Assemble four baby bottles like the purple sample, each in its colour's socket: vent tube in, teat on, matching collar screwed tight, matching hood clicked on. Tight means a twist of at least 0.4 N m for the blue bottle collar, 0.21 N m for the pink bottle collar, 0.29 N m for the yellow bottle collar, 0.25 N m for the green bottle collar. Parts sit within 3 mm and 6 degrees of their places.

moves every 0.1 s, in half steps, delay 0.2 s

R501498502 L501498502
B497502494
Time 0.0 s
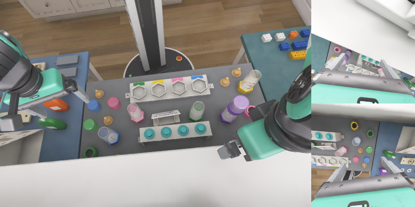C566 R430601293499600500405499467110e350548340 L540593266500600501405500468110e585548348

B490507480
B481514462
B474520448
B470522441
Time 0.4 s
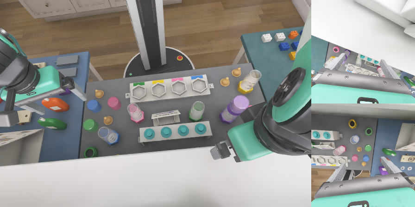C566 R425602297499600500404499471110e349548345 L535593266500600501404500471110e583548347

L502496507 B471521443
B476518452
B484512467
hold
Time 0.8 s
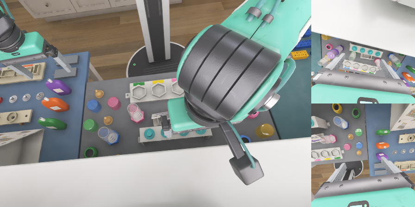C566 R409601325499600500401499487110e342548382 L512592276500600500401500488110e574548346

hold
hold
hold
hold
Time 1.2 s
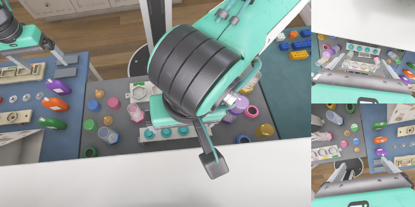C566 R406602329499600500400499491110e341548394 L507593276500600501400501491110e569548345

hold
hold
hold
hold
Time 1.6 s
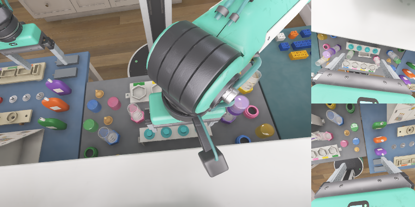C566 R406601330499600500400499491110e341548395 L507592277500600501400500491110e570548345

hold
L503498505
R501506502e503514497 L503508503e496508499
R501522502e503528497 L501522502e494524499
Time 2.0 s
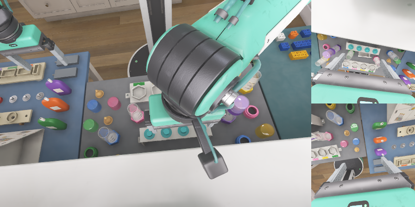C566 R406601330499600500400499491110e341548395 L507593276500600501400500491110e570548345

R501540502e503542497 L501538502e494538499
R501550502e502548499 L501550502e494546500
R501550502e504550499 L501552502e494546500
R501542502e503546497 L501542502e494542499
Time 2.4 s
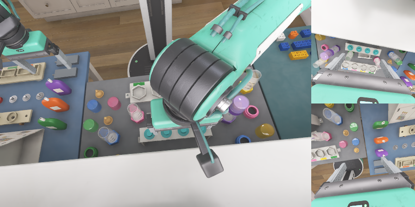C566 R406608330499600500400499491110e341553395 L507599277500600501400500491110e570553345

R501538502e503546497 L501538502e496542499
R501538502e503546497 L501538502e496542499
R503540503e503546497 L501540502e496542499
R501540502e503546497 L501540502e496542499
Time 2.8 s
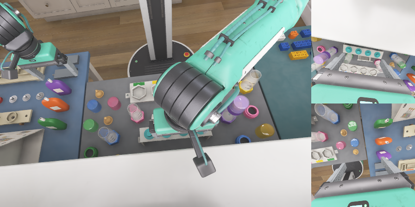C566 R406617330499600500400499491110e341562395 L507608276500600501400500491110e570562345

R501534502e501544496 L501534502e497538497
R501520502e501534496 L501520502e497528497
hold
hold
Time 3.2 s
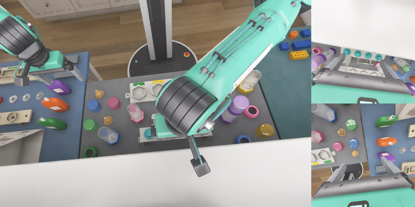C566 R406626330499600500400499491110e341571395 L507618276500600501400500491110e570571345

hold
hold
hold
R511488490500498500500
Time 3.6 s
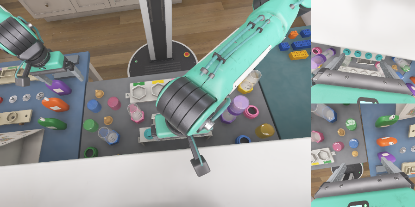C566 R406626330499600500400499491110e341573395 L507618277500600501400500491110e570573345

R523480475500496500500
R544486447500492500500 L503498503
R565498423500488500460
R576506412500486500460
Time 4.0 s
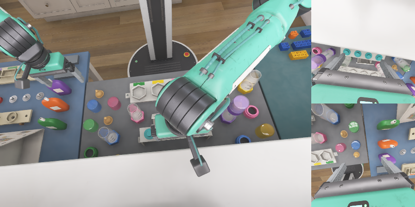C566 R408624327500600500401500490110e343575391 L507618277500600501400500491110e570573345

R576510410498484501461
R576510410498482501500e579510408
R574512411498484500500e580500413
R574516411498486500500
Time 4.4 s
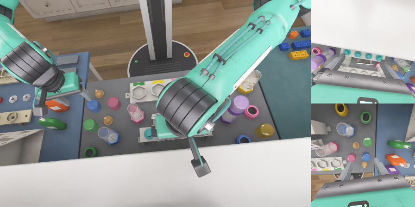C566 R425626306500600500402500479068e358585373 L507618276500600501400500491110e570573345

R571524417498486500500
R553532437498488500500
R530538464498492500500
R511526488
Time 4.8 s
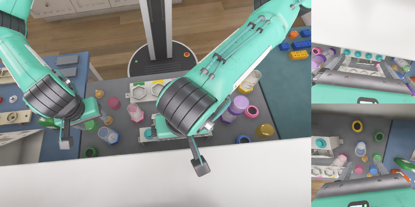C566 R439631288500600501405500468068e375586357 L507618276500600501400500491110e570573345

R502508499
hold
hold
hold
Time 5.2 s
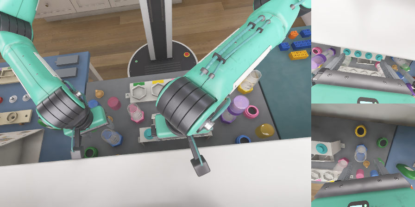C566 R442635285500600500406500466068e381587354 L507618277500600501400500491110e570573345

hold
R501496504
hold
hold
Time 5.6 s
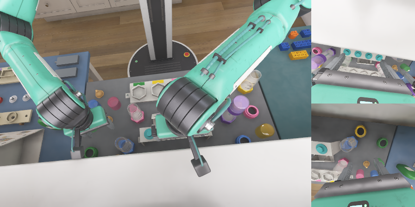C566 R442636285500600500406500466068e381587354 L507618277500600501400500491110e570573345

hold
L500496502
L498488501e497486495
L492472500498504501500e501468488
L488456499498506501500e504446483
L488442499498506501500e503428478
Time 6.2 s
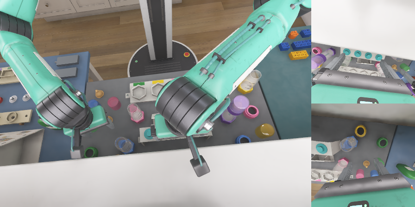C566 R442635285500600500406500466068e380587354 L507617276500600501400500491110e570572345

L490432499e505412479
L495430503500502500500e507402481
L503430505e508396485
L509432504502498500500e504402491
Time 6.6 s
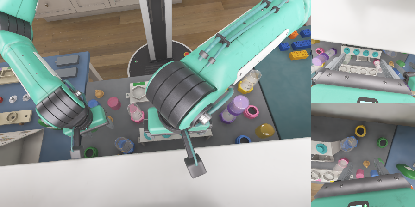C566 R442635285500600500406500466068e380587354 L504606276500600499400500495110e572557341

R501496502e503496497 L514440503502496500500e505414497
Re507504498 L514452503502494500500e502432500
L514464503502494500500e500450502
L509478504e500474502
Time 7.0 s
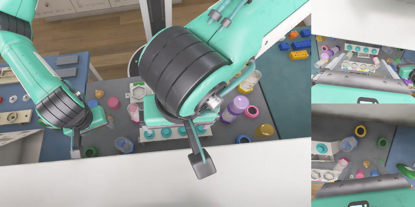C566 R442635285500600500406500466068e380587354 L505593276501600500400501494110e575536339

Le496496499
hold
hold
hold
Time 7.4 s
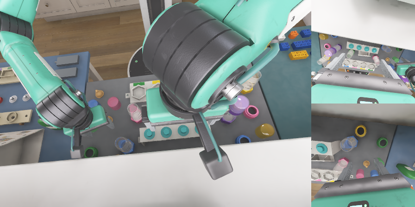C566 R442635285500600500406500466068e381587354 L507588276500600501400501491110e576529340

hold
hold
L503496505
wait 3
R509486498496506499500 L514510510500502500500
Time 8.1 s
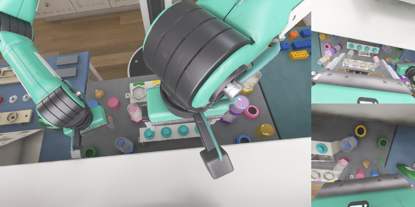C566 R442635285500600500406500466068e381587354 L507588276500600501400501491110e576529340

R521478489492512498500 L528528519500506500500
R548486473484524496500 L548552531498510501500
R570502460479532495500 L562570540498512501460e565532519
R569510464480530497500 L564584549500514500460e566536523
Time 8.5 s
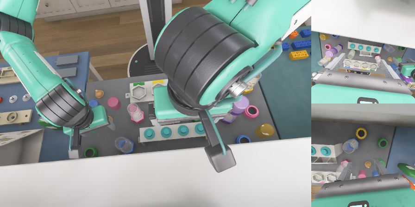C566 R444633283501600496404500472068e381587353 L511592279500600501400500494110e579530341

R552508474486522499500 L554588555500514500470e562540526
R526502486492510498500 L538592561500514500500e550544523
L527592565500514500500e544544523
R500496502498500500500 L516594568500514500500
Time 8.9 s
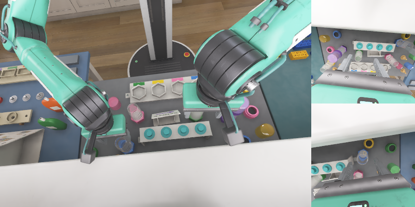C566 R457635275501599484400500491068e391591350 L523610289500600500400500504068e594538346

L510592568500514500500
L502576556500512500500
L502554542500508500500
L498526522
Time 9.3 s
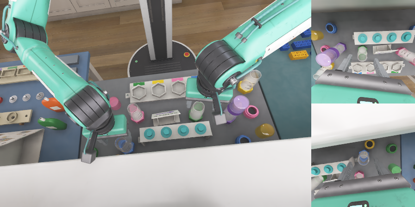C566 R457635275501598483400500491068e391591350 L526630303500600500401500515068e602547350

L499506510
hold
hold
hold
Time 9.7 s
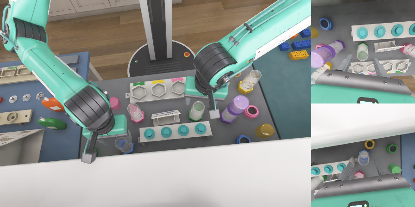C566 R457635275501598483400500491068e392591350 L526635307500600500402500517068e604551352

hold
L500498500
L498498500
hold
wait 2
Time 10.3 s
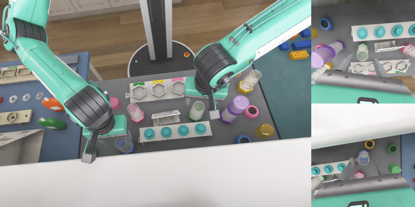C566 R457635275501598483400500491068e392591350 L526635307500600500401500517068e603551352

R500516502 L503516503
R500534502 L503534503e490516498
R501550502 L503550503e486522497
R500554502 L501554502
R500554502 L499552504
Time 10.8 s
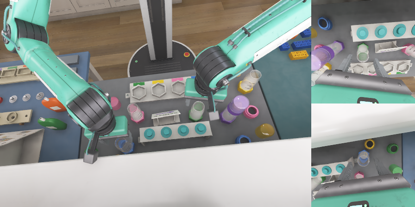C566 R457638275501599483400500491068e392592350 L527639307500600500401500517068e603553352

R500542500 L501544502
R501528502 L501528502
R499516504e511512505 L501516502
hold
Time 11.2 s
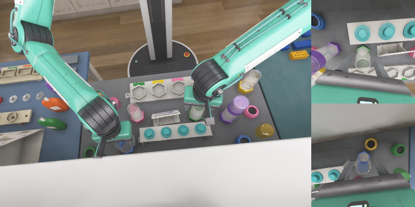C566 R457650275501599483400500491068e393595352 L527650307500600500401500517068e601559352

L500500502
hold
R502498500500500500474 L500498502500500500474
hold
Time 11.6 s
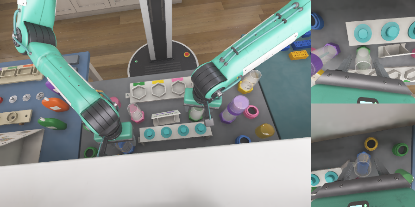C566 R457652275501599483400500491068e394597353 L527652307500600500401500517068e600560352

hold
hold
hold
hold
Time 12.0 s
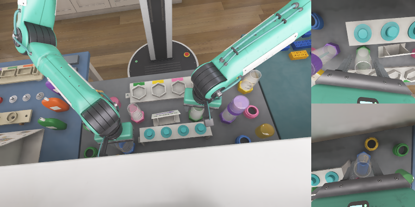C566 R457652275501599483400500491046e394596353 L527652307500600500401500517068e600560352

hold
hold
L500498502500500500494
hold
R500498502
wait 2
L500478502
L499452504
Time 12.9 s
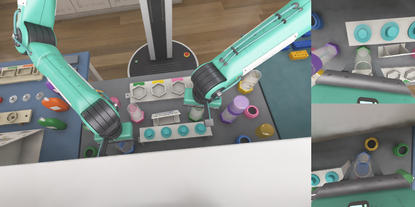C566 R457652275501599483400500491046e394596353 L527652307500600500401500517047e600560352

L494416509500498500500e511458497
L483394518500496500500e510444494
L460394535500494500500e497446489
L436414556502494500500
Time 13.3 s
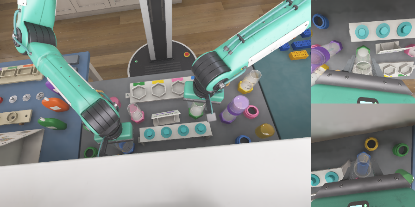C566 R457652275501599483400500491046e394596353 L526640308500600500401500516047e602555352

L416452570502494500500
L404484577500494500500
R500498502 L393502572500494500500
L386504560500494500500e408516464
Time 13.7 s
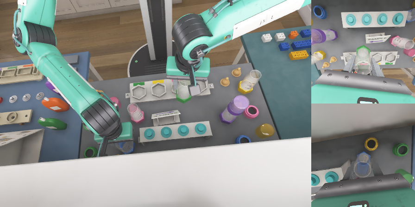C566 R457652275501599483400500491046e394597353 L511626320500600500401500512047e599547349

L379506546502492500500e395514465
L376510533
L381528524500494502500
L395546517498494501500
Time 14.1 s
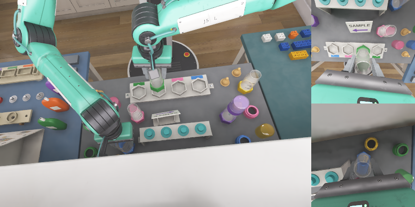C566 R457652275501599483400500491046e394597353 L487627331500600500400500507047e580550342

L431558511500496502500
L470556505500498502500e464536505
L495534503e487516503
L501510502
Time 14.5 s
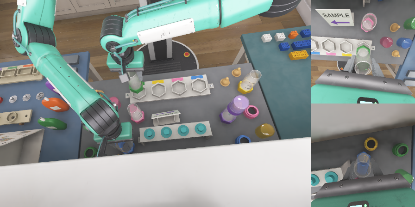C566 R457652275502599483400500491046e394597353 L468637335500600501400500503047e559558340

hold
L502498500
hold
hold
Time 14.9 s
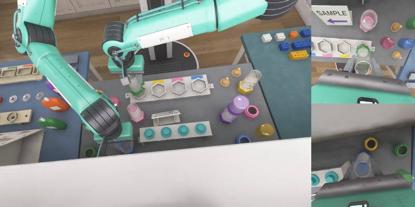C566 R457652275501599483400500491046e394597353 L467640335500600500400500503047e557560340

L503498503
hold
hold
hold
L505516503
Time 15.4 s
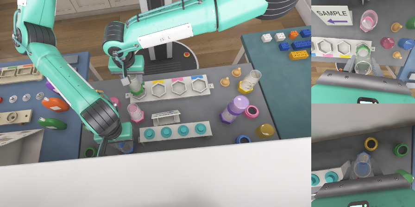C566 R457652275502599483400500491046e394597353 L467640335500600500400500503047e558560340

L507532504
L508536502
L504532501
L501526502
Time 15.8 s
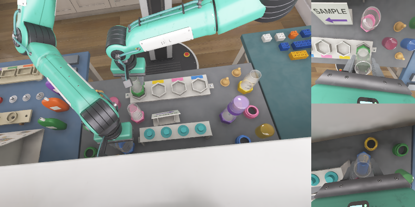C566 R457652275502599483400500491046e394597353 L468645335500600500400500503047e558562340

L501516502
hold
hold
L502504500500500500516
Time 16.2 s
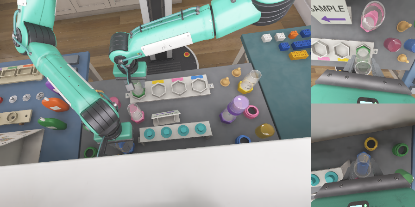C566 R457652275501599483400500491046e394597353 L468649335500600500400500503047e557566341

hold
hold
L501498502
L501484502
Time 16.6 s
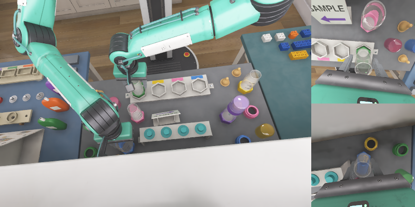C566 R457652275501599483400500491046e394597353 L468650335500600500400500503063e557566341

L501462502
R501486502 L504430501500502502500e509460490
R501466502 L506398500500506502500e516436485
R503432505 L527402482500512500500e533440490
